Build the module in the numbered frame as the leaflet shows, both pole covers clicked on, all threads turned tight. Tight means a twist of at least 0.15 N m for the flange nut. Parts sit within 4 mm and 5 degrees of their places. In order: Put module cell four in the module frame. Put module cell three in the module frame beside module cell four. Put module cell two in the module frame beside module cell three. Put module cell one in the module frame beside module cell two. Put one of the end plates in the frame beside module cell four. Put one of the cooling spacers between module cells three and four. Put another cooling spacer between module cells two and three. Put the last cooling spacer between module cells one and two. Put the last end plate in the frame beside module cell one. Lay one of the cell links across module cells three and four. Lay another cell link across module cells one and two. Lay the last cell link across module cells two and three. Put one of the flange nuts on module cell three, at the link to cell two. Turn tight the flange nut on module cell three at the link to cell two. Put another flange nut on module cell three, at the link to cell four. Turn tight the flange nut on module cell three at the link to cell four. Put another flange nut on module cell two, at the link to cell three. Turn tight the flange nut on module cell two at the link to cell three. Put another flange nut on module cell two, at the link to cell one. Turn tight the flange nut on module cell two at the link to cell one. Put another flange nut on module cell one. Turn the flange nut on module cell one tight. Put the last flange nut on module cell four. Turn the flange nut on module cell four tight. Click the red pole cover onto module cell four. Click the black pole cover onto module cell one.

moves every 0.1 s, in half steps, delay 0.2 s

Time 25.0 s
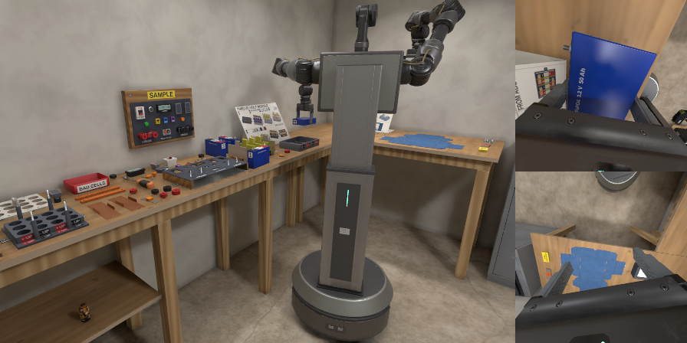C518 R732504737500600500405500530110e734434670 L581586796500600499574499433095e537495758

B544501509
B539501509
B535501508
B530501506
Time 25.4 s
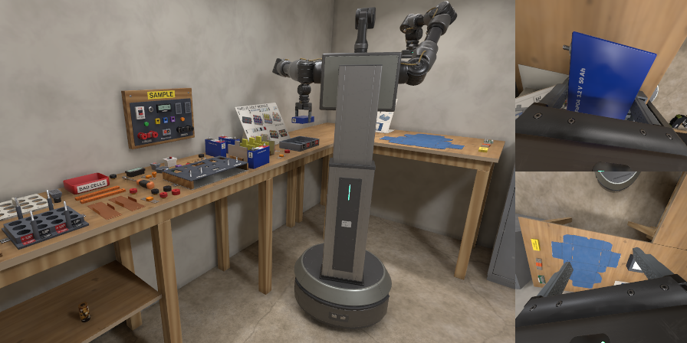C518 R734504755500600500404500527110e738434691 L581586810500600499576499435095e538495772

B526501505
B521500504
B517500503
B512500503
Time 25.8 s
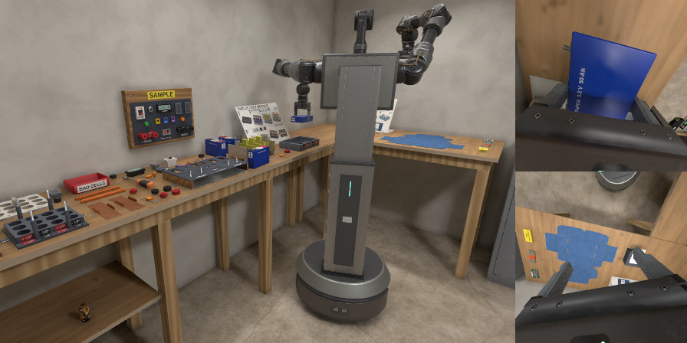C518 R735504769500600500403500526110e740434704 L581586821500600499577499436095e539495782

B508500503
hold
hold
hold
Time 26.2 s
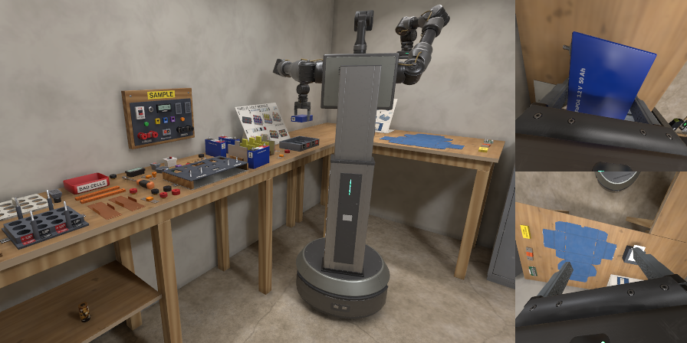C518 R735504772500600500403500525110e741434708 L582586824500600499577499436095e540495785

hold
hold
hold
L517506490
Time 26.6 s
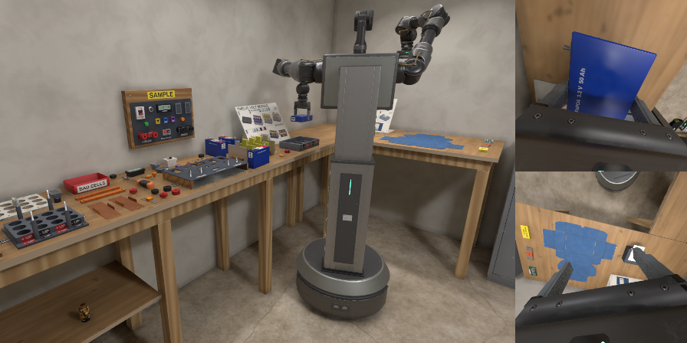C518 R735504771500600500403500525110e741434708 L581586823500600500577500436095e539495785

L536520480
L556536468
L563540467502502501500
L566546464
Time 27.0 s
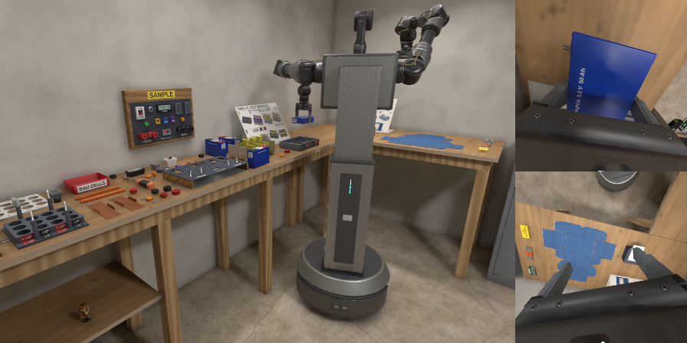C518 R735504772500600500403500525110e741434708 L588592820500600500577500436095e543498786

L565548466500502500500
L558552469
L545556475
L532560480
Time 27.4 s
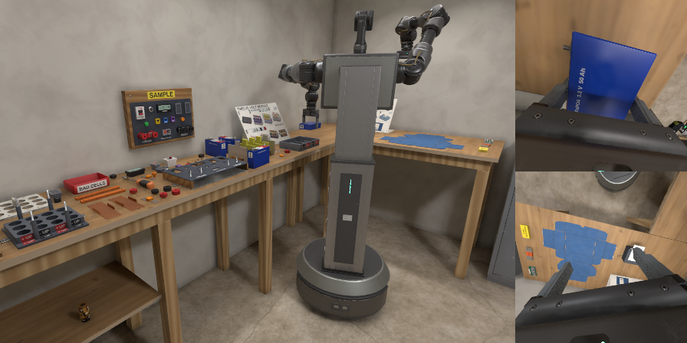C518 R735504772500600500403500525110e741434708 L599602814500600500577500436095e551506788

L520560488
L509550493
L503536497
L501522498
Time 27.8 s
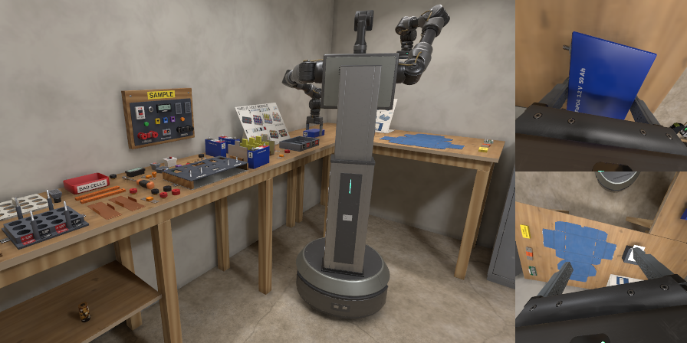C518 R735504772500600500403500525110e741434708 L603615812500600499576500436095e557515788

L499514497
L499504497
L501496498
hold
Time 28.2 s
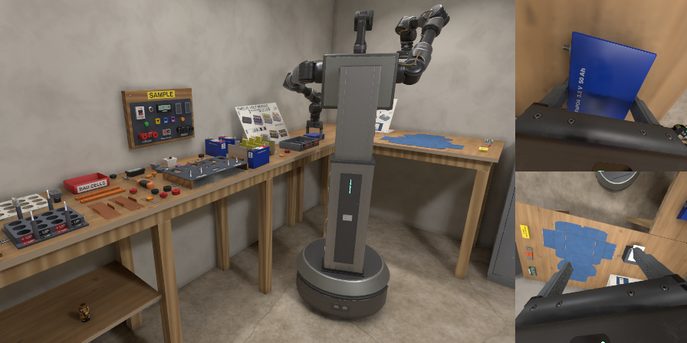C518 R735504772500600500403500525110e741434708 L603619812500600500577500436095e557518788

hold
L501500498500502500515
hold
hold
L499498497
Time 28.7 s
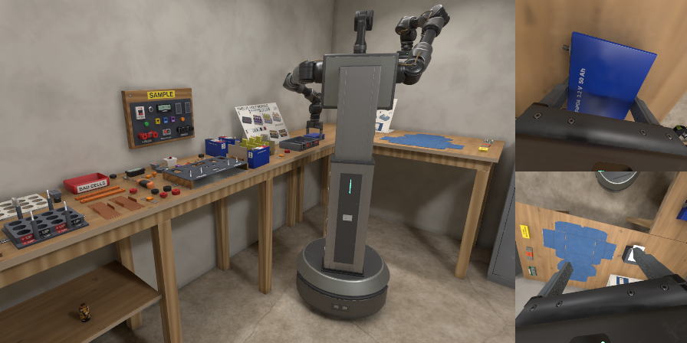C518 R735504771500600500403500525110e741434708 L604619812500600501576500435101e557518788

hold
hold
L498490499
L500472500
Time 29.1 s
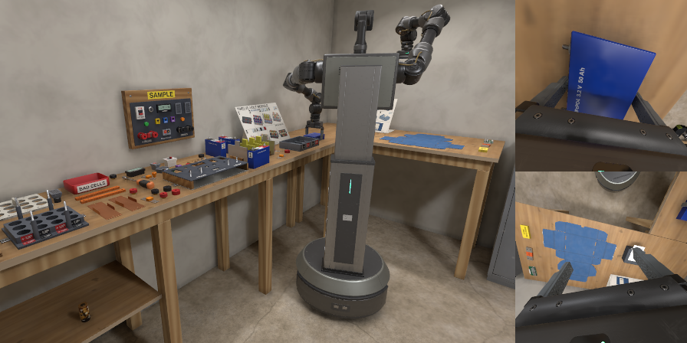C518 R735504771500600500403500525110e741434708 L603619812500600500576500435110e557518788

L500452500
L501444498
L499444497
L500448500
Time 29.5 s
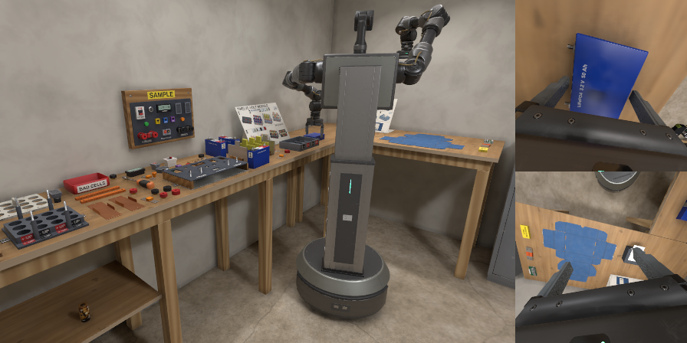C518 R735504771500600500403500525110e741434708 L604611812500600500576500435110e556513788

L500462500e496466500
L500478500e503478503
Le502490501
hold
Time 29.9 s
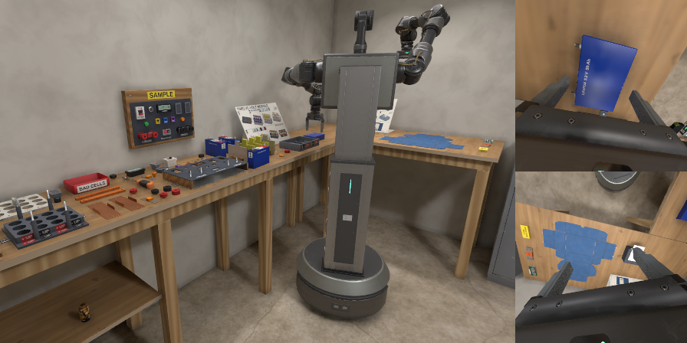C518 R735504771500600500403500525110e741433708 L603604812500600500576500435110e555507788

hold
hold
hold
L500500500
hold
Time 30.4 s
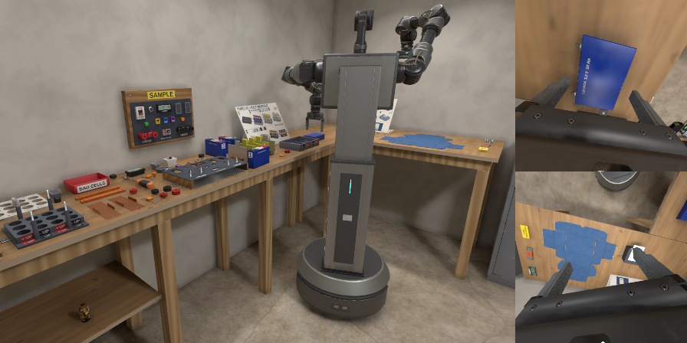C518 R735504771500600500403500525110e741434708 L603604812500600500576500435110e555507788

hold
hold
L500500500
L501500503
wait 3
L494478500500490500495
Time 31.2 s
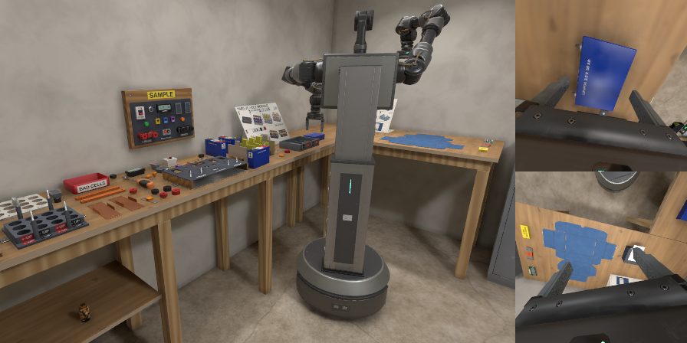C518 R735504771500600500403500525110e741434708 L604604812500600500576500435110e555508788

L487456499499476502477
L471446502497446501500e473460498
L458456503495420502468e467466496
L447472503495400502500e457474494
L445486504493394501474e460486488
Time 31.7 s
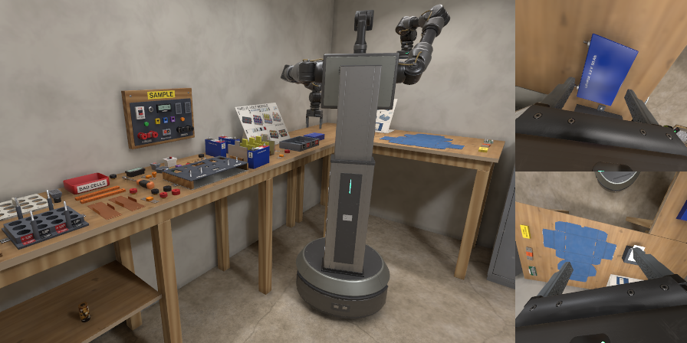C518 R735504771500600500403500525110e741433708 L600597812500600499589500454080e550502788

L445496504494392500500e449502486
L447500504494390500476e448512486
L447508503494392500500
L452514502494400498491
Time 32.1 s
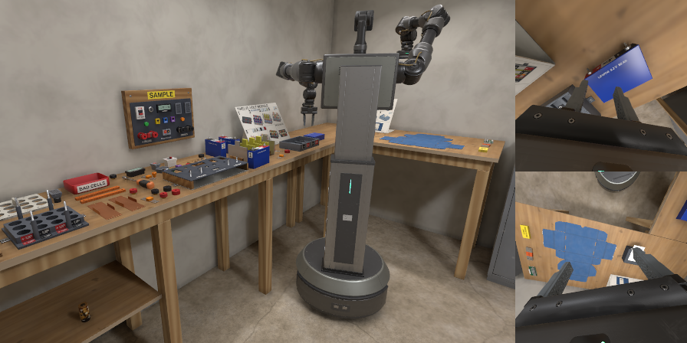C518 R735504771500600500403500525110e741434708 L590594813501600495598500522040e541501785

L465530501496426499500
L480538501497454497500
L494544498492480493500
L501542496488492487500
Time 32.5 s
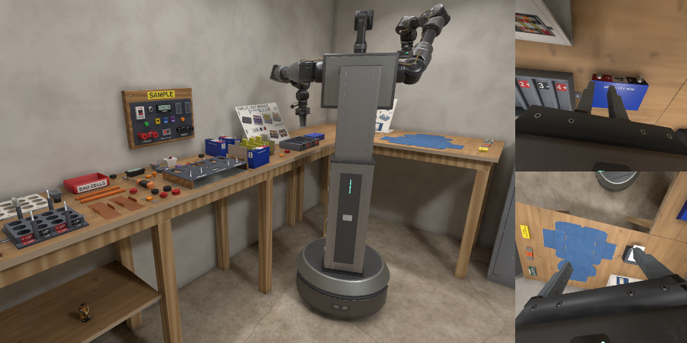C518 R735504771500600500403500525110e741433708 L581599813506600494567500574024e534507783

L506544496484500481500
L506546496483500478500
L504544495483500478500
L504538495486500481500
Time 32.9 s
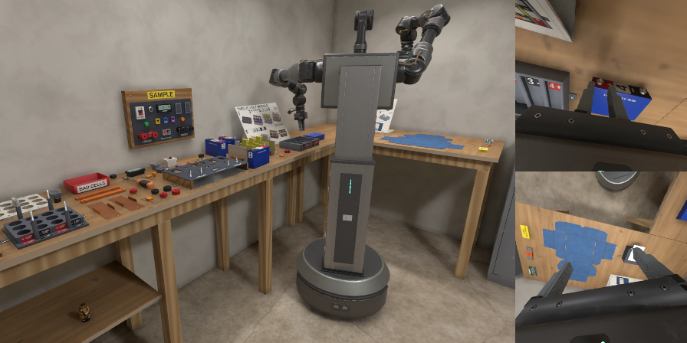C518 R735504771500600500403500525110e741433708 L582607813516598486565501576024e533514782

L503532497492500488500
L503528499
L501526498
L501522498
